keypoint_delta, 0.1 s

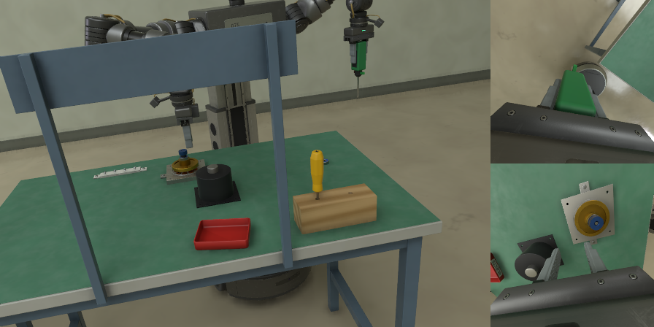R -223 441 1207, 0 100 0, -14 0 99, 45. L 405 321 1612, 0 100 0, -87 0 -50, 42. Base. Camera 575, -4 41 91, 99 10 0

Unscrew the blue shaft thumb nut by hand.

R486504522468500503530500496 L499499500511500506491500494
